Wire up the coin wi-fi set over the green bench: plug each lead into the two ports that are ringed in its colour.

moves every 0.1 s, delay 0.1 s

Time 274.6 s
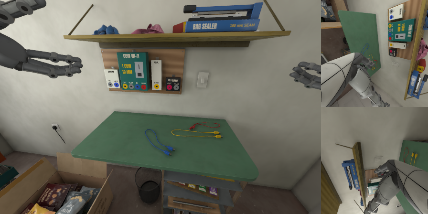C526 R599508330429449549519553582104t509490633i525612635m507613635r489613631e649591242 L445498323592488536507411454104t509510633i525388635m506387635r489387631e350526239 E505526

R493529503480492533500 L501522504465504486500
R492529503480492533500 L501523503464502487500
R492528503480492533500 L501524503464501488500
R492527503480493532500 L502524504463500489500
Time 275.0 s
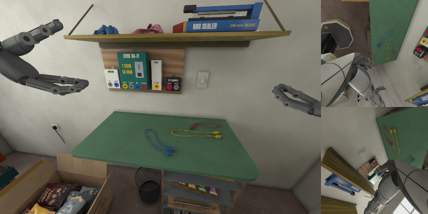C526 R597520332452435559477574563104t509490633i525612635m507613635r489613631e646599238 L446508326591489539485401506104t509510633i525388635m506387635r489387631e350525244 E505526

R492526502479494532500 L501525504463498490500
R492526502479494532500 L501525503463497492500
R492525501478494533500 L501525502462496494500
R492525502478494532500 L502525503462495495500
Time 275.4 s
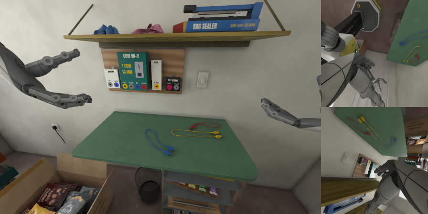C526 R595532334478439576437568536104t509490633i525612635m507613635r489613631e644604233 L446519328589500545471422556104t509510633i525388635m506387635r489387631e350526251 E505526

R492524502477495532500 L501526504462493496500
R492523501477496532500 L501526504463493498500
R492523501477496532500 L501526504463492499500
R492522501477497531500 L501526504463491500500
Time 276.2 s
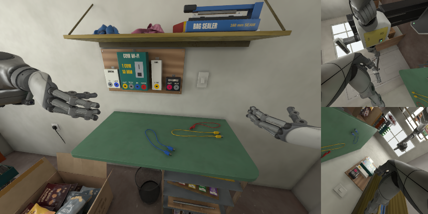C526 R590550337502481598401513505104t509490633i525612635m507613635r489613631e646599222 L447539331581539545453495588104t509510633i525388635m506387635r489387631e350530262 E505526

R500499499
hold
hold
R500499498
R500498497 L500499497
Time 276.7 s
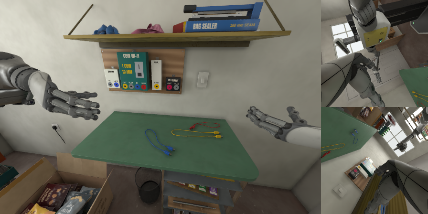C526 R590550337502481598401513504104t509490633i525612635m507613635r489613631e646599223 L446539331581538545454494588104t509510633i525388635m506387635r489387631e350530262 E505526

hold
hold
L499499499
hold
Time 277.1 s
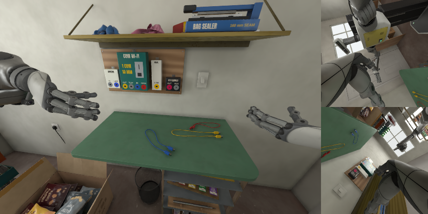C526 R590550337502481598401514504104t509490633i525612635m507613635r489613631e646599223 L446539331581538545454494588104t509510633i525388635m506387635r489387631e350530262 E505526

L500499499
hold
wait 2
Le499506504
hold
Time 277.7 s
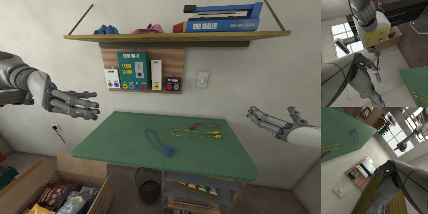C526 R590550337502481598401514504104t509490633i525612635m507613635r489613631e646599223 L447539331581538545454494588104t509510633i525388635m506387635r489387631e350530262 E505526

Le498510505
L500499499500500500500e498512507
Le498514508
Le498516509
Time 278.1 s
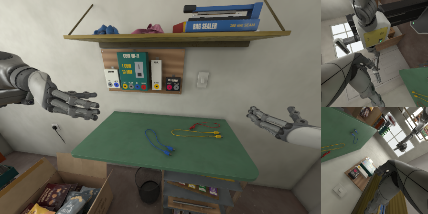C526 R590550337502481598401514504104t509490633i525612635m507613635r489613631e646599223 L446539331581538545454494588104t509510633i525388635m506387635r489387631e349534264 E505526

Le498519511
Le497526513
Le498531517
Le500534520
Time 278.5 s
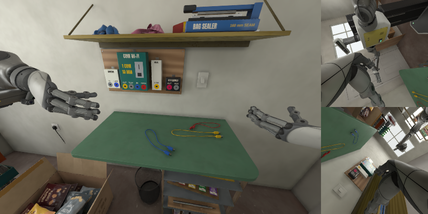C526 R590550337502481598401514504104t509490633i525612635m507613635r489613631e646599223 L446539331581538545454494588104t509510633i525388635m506387635r489387631e348542267 E505526

Le502535522
L500499498e504536523
Le508537526
Le511537529
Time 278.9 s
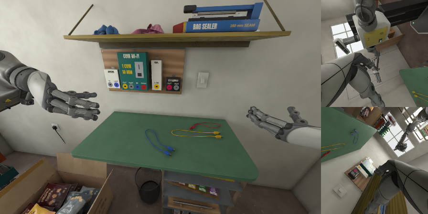C526 R590550337502481598401514504104t509490633i525612635m507613635r489613631e646599223 L446539331581538545454494588104t509510633i525388635m506387635r489387631e348556276 E505526

Le513534528
R498505500494500508500 L500507500490497501500e510524518
R495514500484499521500 L501518503475492502500
R493519500478499529500 L500526504466489503500
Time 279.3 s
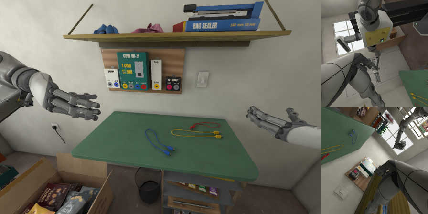C526 R590552337503488599400505504104t509490633i525612635m507613635r489613631e646598222 L446541331579544543451503587104t509510633i525388635m506387635r489387631e352570285 E505526

R493522501475499531500 L500529504464487503500
R494522501475500530500 L500528505465485504500
R494522501475501530500 L500529505465484505500
R494521501475502530500 L500529505466482505500
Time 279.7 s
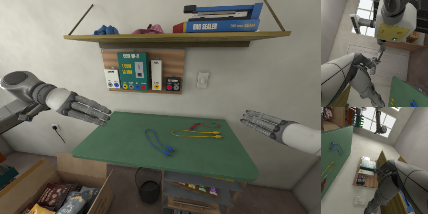C526 R587564338499526597408462509104t509490633i525612635m507613635r489613631e649588218 L446555333568567528434541563104t509510633i525388635m506387635r489387631e350568280 E505526

R494521501474503530500 L499529505467481505500
R494522500474504529500 L498530505467480505500
R494522499474505529500 L498529505468478504500
R494522499474506529500 L498529505470477504500
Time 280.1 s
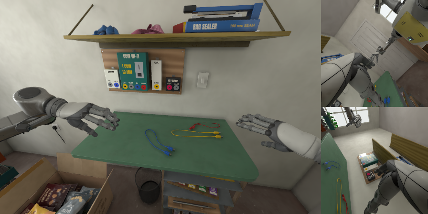C526 R584575338485557581433434534104t509490633i525612635m507613635r489613631e652575216 L446569335557581508419556516104t509510633i525388635m506387635r489387631e347562273 E505526

R495522498474507528500 L497529505471475504500
R495523498474509527500 L497529504472474503500
R495524497474510527500 L496528504474472502500
R494524495474512526500 L495528504476470501500
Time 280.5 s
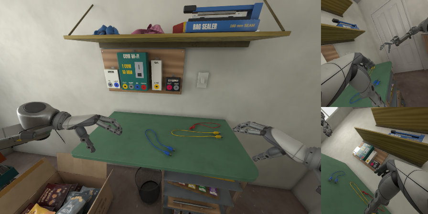C526 R581586337464574557468433567104t509490633i525612635m507613635r489613631e652564218 L444582337554584491421547461104t509510633i525388635m506387635r489387631e346554266 E505526

R494523494474514525500 L495527503477469500500
R494523492474516524500 L494525502479468498500
R494524491475517524500 L494524502481467496500
R494523490477517521500e499483510 L494522501483467495500
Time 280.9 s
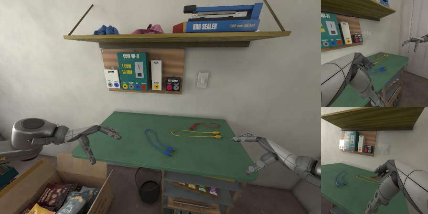C526 R577596334445575537507460591104t509490633i525612635m506613635r489613631e653555221 L442593339560579489450527418104t509510633i525388635m506387635r489387631e346543259 E505526

R495520490479517518500e498484511 L495520500486468494500
R496516490482516515500e499488508 L494519499488469494500
R496512491487512511500e499492507 L494518499490469493500
R498508493492508507500 L495514499492471493500
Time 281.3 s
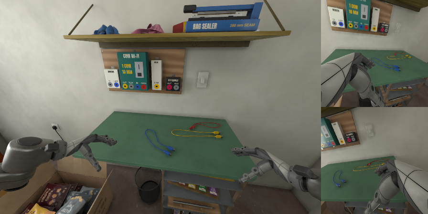C526 R575604330433568531536493593104t509490633i525612635m506613635r489613631e652549225 L440602340570572503496509400104t509510633i525388635m506387635r489387631e346540255 E505526

R499503496496504503500 L496510498494478494500
L498506498497486496500
hold
L500500499500499500500
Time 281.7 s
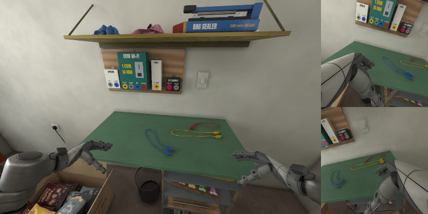C526 R574606329432567531542500591104t509490633i525612635m506613635r489613631e652548226 L439606341572567518525500403104t509510633i525388635m506387635r489387631e344547253 E505526

hold
hold
R500498499 L499498499
R500494499e500494501 L499494499e500495500
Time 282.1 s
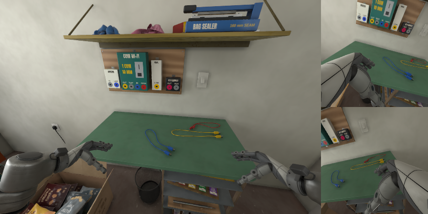C526 R574606329432567531541500591104t509490633i525612635m506613635r489613631e652548226 L439606341572567518525500403104t509510633i525388635m506387635r489387631e344548253 E505526

R500489499e500488501 L500488499e500490500
R501483499e500483500 L500482498e500483500
R501477498e500477500 L499477498e501477500
R500472498e499471500 L499472499e501471500
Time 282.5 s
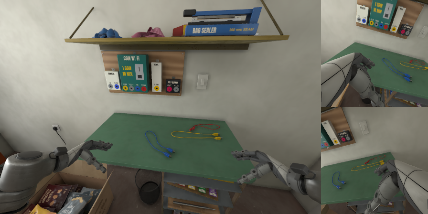C526 R574605329432567531541500591104t509490633i525612635m507613635r489613631e652548226 L439605341572567518525500403104t509510633i525388635m506387635r489387631e344548253 E505526

R500473498e499473501 L499474499e501473500
R500475499e500476500 L500476499e500476500
R500478499e500478500 L500477499e500478500
R500480499e500480500 L500479499e500480500
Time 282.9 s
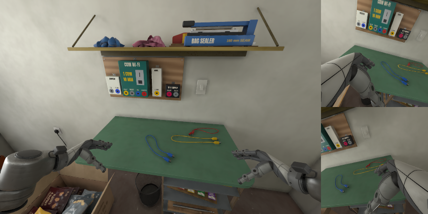C526 R574604329432567531541500591104t509490633i525612635m507613635r489613631e651546226 L439604341572567518525500403104t509510633i525388635m506387635r489387631e345546253 E505526

R501481499e500482500 L499481498e500482500
R501479499e500481500 L499480498e500481500
R500478498e500480500 L499479498e500480500
R500479498e500481500 L500479499e500481500
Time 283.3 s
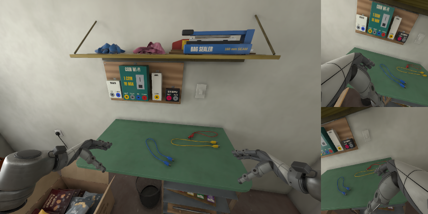C526 R574604329432567531541500591104t509490633i525612635m506613635r489613631e651546226 L439604341572567518525500403104t509510633i525388635m506387635r489387631e345546253 E505526

R500481499e500483500 L500480499e500483501
R500482499e500483501 L500481499e500483500
R500482499e500483500 L499482499e500483500
R500483498e500484500 L499483498e500484500
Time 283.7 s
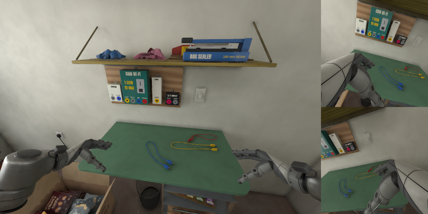C526 R574604329432567531541500591104t509490633i525612635m506613635r489613631e651546226 L439604341572567518525500403104t509510633i525388635m506387635r489387631e345546253 E505526

R500482498e500483500 L499482498e500483501
R501482498e501484500 L500482498e499484501
R501485498e502490500 L500485499e498490501
R500491499 L500491499
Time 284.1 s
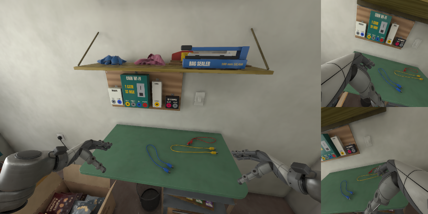C526 R574605329432567531541500591104t509490633i525612635m507613635r489613631e652547226 L439605341572567518525500403104t509510633i525388635m506387635r489387631e345547253 E505526

R500497499
hold
hold
hold
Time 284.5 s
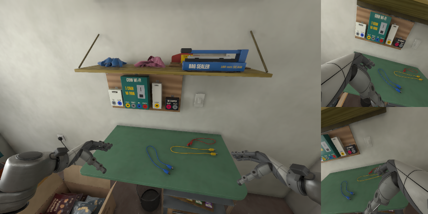C526 R574606329432567531541500591104t509490633i525612635m507613635r489613631e652548226 L439606341572567518525500403104t509510633i525388635m506387635r489387631e344548253 E505526

L499499498
B506503499
B516507498
B527512497
B537516496
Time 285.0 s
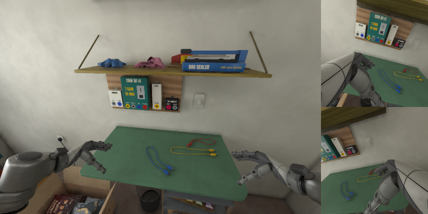C526 R574606329432567531541500591104t509490633i525612635m506613635r489613631e651548228 L438605341572567519525500403104t509510633i525388635m506387635r489387631e344548255 E505526

B546520495
B552523494
B557525493
B560526493
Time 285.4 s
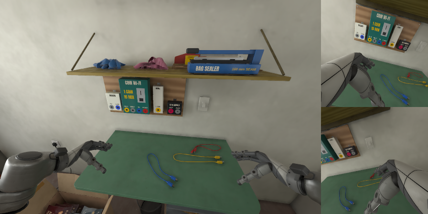C526 R574606329432567531541500591104t509490633i525612635m506613635r489613631e652548226 L439606341572567518525500403104t509510633i525388635m506387635r489387631e344547253 E505526

B560526493
B557525493
B554524494
B548521495
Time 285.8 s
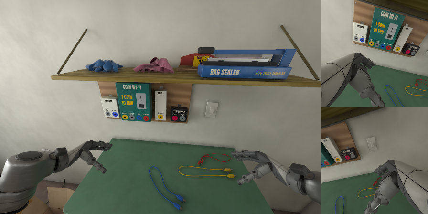C526 R574606329432567531541500591104t509490633i525612635m507613635r489613631e652548225 L439606340572567518525500403104t509510633i525388635m506387635r489387631e344547252 E505526

B539517495
B529513496
B518509498
B508504499
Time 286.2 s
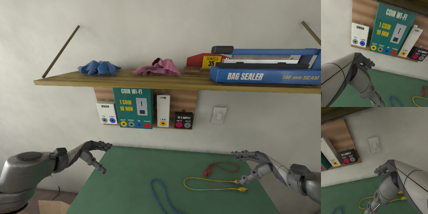C527 R574606328432567531541500591104t509490633i525612635m507613635r489613631e652547224 L439606340572567518524500403104t509510633i525388635m506387635r489387631e345547251 E505526

hold
hold
hold
hold
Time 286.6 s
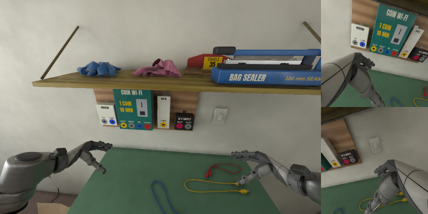C526 R574606329432567531541500591104t509490633i525612635m506613635r489613631e652547226 L439606340572567518524500403104t509510633i525388635m506387635r489387631e344547253 E505526

hold
hold
hold
hold
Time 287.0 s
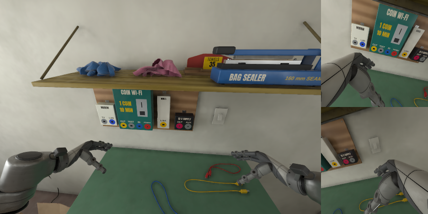C526 R574606329432567531541500591104t509490633i525612635m506613635r489613631e652548226 L439606341572567518525500403104t509510633i525388635m506387635r489387631e344547253 E505526

hold
E499502
E491517
E479541
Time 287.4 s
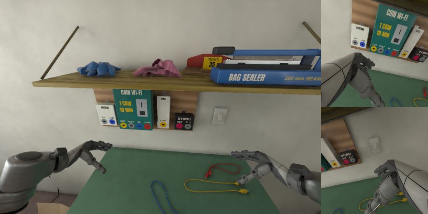C526 R574606329432567531541500591104t509490633i525612635m506613635r489613631e652547226 L439606341572567518525500403104t509510633i525388635m506387635r489387631e344547253 E505526

E469561
E470560
E479541
hold
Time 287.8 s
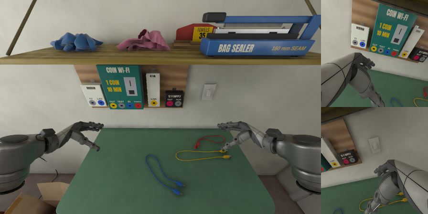C538 R564602337429567524532500595104t509490633i525612635m507613635r489613631e652544243 L428602335570567525534500406104t509510633i525388635m506387635r489387631e343543238 E499538

hold
hold
hold
hold
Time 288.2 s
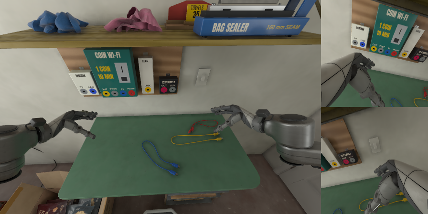C542 R560601340429567521528500596104t509490633i525612635m506613635r489613631e651542249 L424601332569567528538500407104t509510633i525388635m506387635r489387631e343542233 E497542

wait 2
Li498500500m499510500r500504501
Li495500500m499537491r499525499
Li493500500m499558467r499561478
Li494500500m501549451r500562450
Lm501525461r502536445
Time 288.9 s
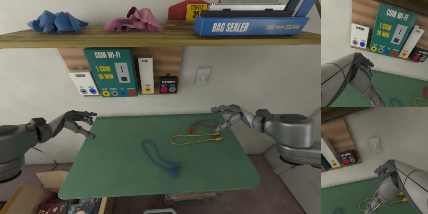C542 R560601340429567521528500596104t509490633i525612635m506613635r489613631e651542249 L424601332569567528538500407080t509510633i519388635m506439613r487436620e343542233 E497542

Lm501506483r502509465
Lm500502492r501499489
Lr500500496
Lm500500496
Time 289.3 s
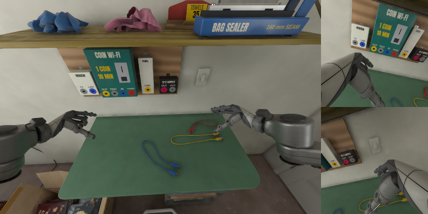C542 R560601340429567521528500596104t509490633i525612635m506613635r489613631e651542249 L424601332569567528538500407073t509510633i517388634m506453583r489456573e343542233 E497542

hold
Lt500498501i499502501
L501503499501502499500t501494501i500508501
L504509499502505496500t502491501i500512501
L508517499503510493500t502490500i500512500
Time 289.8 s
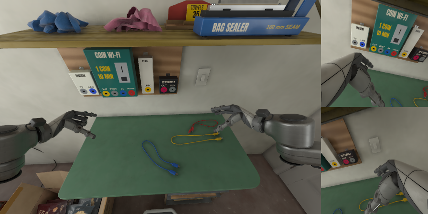C542 R560601340429567521528500596104t509490633i525612635m506613635r489613631e651542249 L424601333569566528537500407070t509508633i516391635m506453580r489457571e342544232 E497542

L513526498504514490500i500510500
L520533497506518489500i500510500
L528537496507520489500t501498499i500510500
L536537494507521490500t501495500i500511500
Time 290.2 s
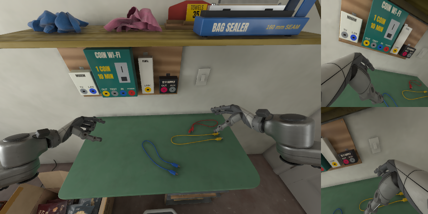C542 R560601340429567521528500596104t509490633i525612635m507613635r489613631e651542249 L431611332582555516518502402052t511498634i516407635m506453580r489457571e342567231 E497542

L543535492507520492500t502491500i500511500
L548532489507518495500t502490500i500511500
L550529488506516498500t502489500i500511500
L551527487506514501500t502490500i500505500
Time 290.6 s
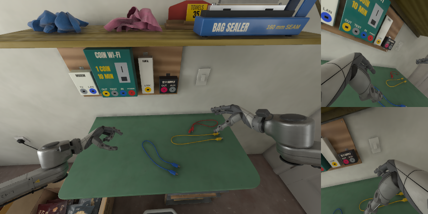C542 R560601340429567521528500596104t509490633i525612635m506613635r489613631e651542249 L449626328590544497490512401036t512489634i517421635m506453580r489457571e348592238 E497542

L552525486505512504500t502491500i500504500
L553524485503510507500t501492500
L552524485502509509500t501491500
L552524485501507512500t500497500i500506499m500500499
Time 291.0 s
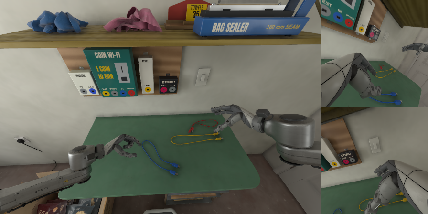C542 R560601340429567521528500596104t509490633i525612635m506613635r489613631e651542249 L471638322586548484472518406021t514478634i517427636m506453580r489457571e355603253 E497542

L552525485500506515500t501488497i502516496m500500497r500500497e522493569
L548526485499504518500t500499500i499499500m500500501r501500500
L543527487498502519500t500498500i500498500m500500501r500500501
L533523488498502517500t499503502i498491502
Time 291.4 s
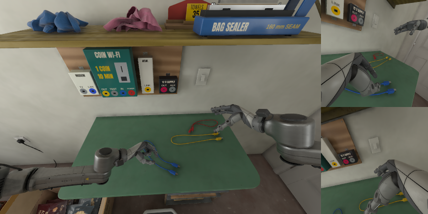C542 R560600340429567521528500596104t509490633i525612635m507613635r489613631e651542249 L493650315573564477461511409007t516468633i518437634m507453579r489457570e365603279 E497542

L523517490498501514500t500501501i499496501
L512509494498501509500
hold
L499500499500500501500
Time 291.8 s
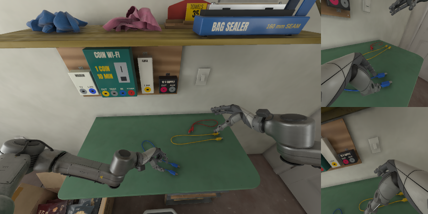C542 R559601339429567521528500596104t509490633i525612635m507613635r489613631e650542248 L503658311559576473458500409014t515471634i516429636m507453580r489457572e377600297 E497542

hold
hold
L502500498
L506502497e506503503
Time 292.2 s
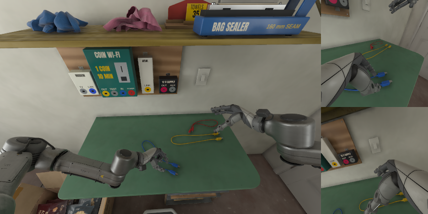C542 R560600339429567521528500596104t509490633i525612635m507613635r489613631e651542248 L503658311558577473458500409014t515471634i516429636m507453580r489457572e378600298 E497542

L510505494e510508503
L513508493501499500500e513514501
L514511492e514518499
L513512492500499500500e514518498
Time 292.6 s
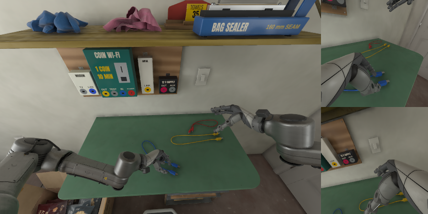C542 R560601339429567521528500596104t509490633i525612635m506613635r489613631e651542248 L507661309558577473458500409014t515471634i516429636m507453580r489457572e381604299 E497542

L510513494e511515497
L505511497e506510496
L501508498e503506497
L500505498e501504498
